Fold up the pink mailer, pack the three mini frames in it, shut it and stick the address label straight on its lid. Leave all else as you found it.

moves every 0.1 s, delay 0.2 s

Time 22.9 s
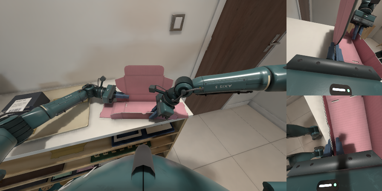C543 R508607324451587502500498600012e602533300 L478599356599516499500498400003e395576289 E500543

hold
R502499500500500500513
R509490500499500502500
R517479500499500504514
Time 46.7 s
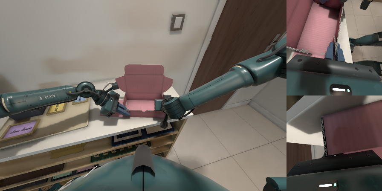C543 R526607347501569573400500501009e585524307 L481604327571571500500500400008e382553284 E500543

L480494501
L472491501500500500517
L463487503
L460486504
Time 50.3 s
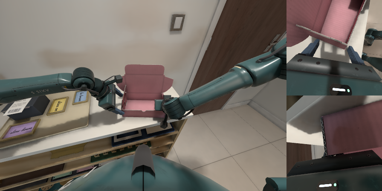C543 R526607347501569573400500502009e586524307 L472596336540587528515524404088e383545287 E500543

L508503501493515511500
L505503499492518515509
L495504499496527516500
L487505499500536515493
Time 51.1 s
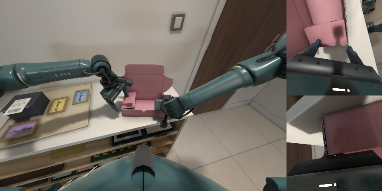C543 R526607347501569572400500502009e585524307 L471597339517598511454518413081e395539298 E500543

L500503510516513513500
L501502510518511512472
L502501510521510510500
L502500510524511507478
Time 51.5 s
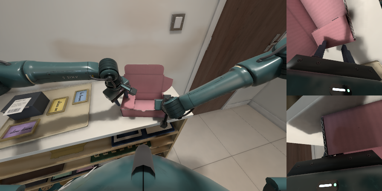C543 R526607347501569573400500501009e586524307 L471597343502595530434524429045e400537301 E500543

L503499510528515504500
L504499510528518503500e490505494
L503500506518513502500
L502501503
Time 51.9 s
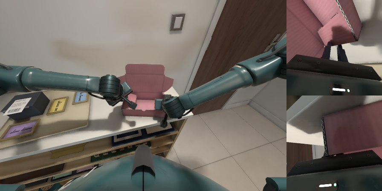C543 R526607347502569572400500503009e586524307 L472596347502578562420539454020e400536301 E500543

hold
hold
L503502505508518507500
L506502508514532514505
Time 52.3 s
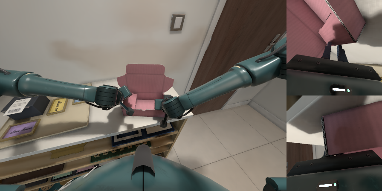C543 R527607347503569572400501504009e585524307 L472596348506571570416542465020e398537300 E500543

L506506506509527522500
L506511503501512526505
L506514501498503522500
L504516500498501516500
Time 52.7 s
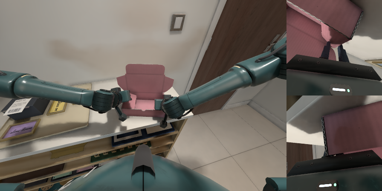C543 R526607347502569572400501503009e585524307 L474597350514565575403523498029e397536299 E500543

L503519500498501510500
L503519500498502506490
L500514500498502503500
L497509499499501501474
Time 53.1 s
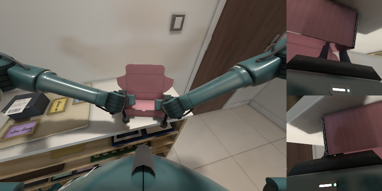C543 R527607347503569572400501503009e585524307 L475602351500567574400501499030e407533305 E500543

L493507500499500500500
L489506500e492498496
L488506500
R498499500502498500500 L489505500
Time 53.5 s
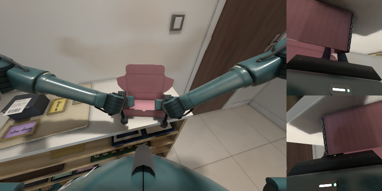C543 R526607347502569572400500503009e585524307 L474603351502567574400502502019e406534305 E500543

hold
hold
hold
hold
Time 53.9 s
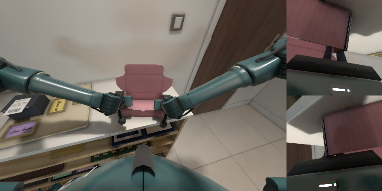C543 R525607347501569572400500502009e585524307 L472602350504567574400503502015e404533303 E500543

L490505502
L487504502
L487505502
R503500500
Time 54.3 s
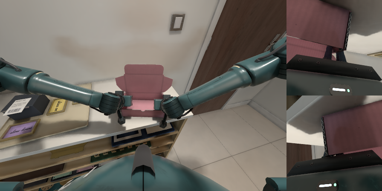C543 R525607347501569572400500502009e585524307 L472602350504567574400503502012e403533303 E500543

hold
R504500500 L491505502
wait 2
L498512502499498502504
L503519502
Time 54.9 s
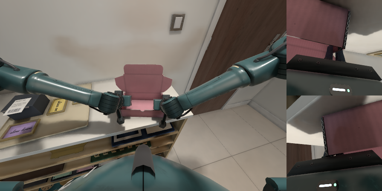C543 R525607347501569572400500502009e584524307 L471602350503568574400502502010e403532303 E500543

L504523501
L503524500497499501504
L502523500
hold
